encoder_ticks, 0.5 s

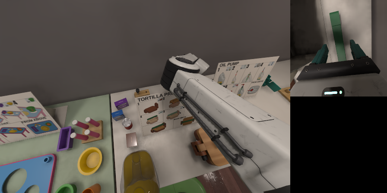R joints -10 72 111 59 -71 -82 31, 823 -138 76, -1 38 -93, 100 1 0, 70. Torso joints 517. Base. Camera 506 178 680, 47 -12 -87, -25 -97 0
1935,2863,3307,2723,1239,1116,2405,70,517,0,0,2048

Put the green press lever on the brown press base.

1934,2837,3311,2691,1256,1140,2422,54,517,0,0,2048
